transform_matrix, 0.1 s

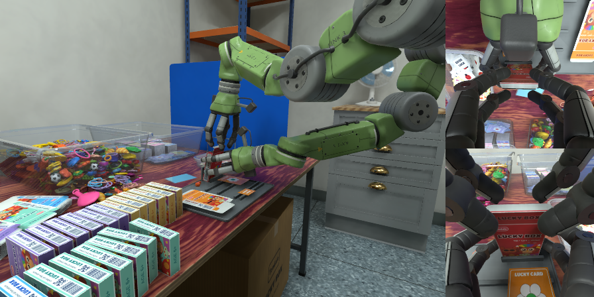R 546 -46 58, 97 -1 -26, -1 -100 0, 59, tips 18 -37 146, 18 38 146, -18 38 146, -18 -37 146. L 521 -46 124, 16 0 -99, 1 100 0, 25, tips 18 20 147, 18 -20 147, -18 -21 146, -18 20 146. Base. Camera 98 622 269, 52 -83 -20, -85 -53 1
right matrix: 0.262 -0.014 0.965 0.546 -0.005 -1.000 -0.013 -0.046 0.965 -0.001 -0.262 0.058; gripper: 0.059; thumb: 0.018 -0.037 0.146; index: 0.018 0.038 0.146; middle: -0.018 0.038 0.146; ring: -0.018 -0.037 0.146
left matrix: -0.987 0.013 0.163 0.521 0.013 1.000 -0.002 -0.046 -0.163 0.001 -0.987 0.124; gripper: 0.025; thumb: 0.018 0.020 0.147; index: 0.018 -0.020 0.147; middle: -0.018 -0.021 0.146; ring: -0.018 0.020 0.146
base: 0.000 0.000 0.000

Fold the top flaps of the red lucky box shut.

right matrix: 0.261 -0.014 0.965 0.546 -0.005 -1.000 -0.013 -0.046 0.965 -0.001 -0.262 0.058; gripper: 0.044; thumb: 0.018 -0.035 0.146; index: 0.018 0.034 0.146; middle: -0.018 0.034 0.146; ring: -0.018 -0.034 0.146
left matrix: -0.987 0.014 0.161 0.516 0.014 1.000 0.000 -0.046 -0.161 0.002 -0.987 0.126; thumb: 0.018 0.020 0.146; middle: -0.018 -0.021 0.147; ring: -0.018 0.021 0.147
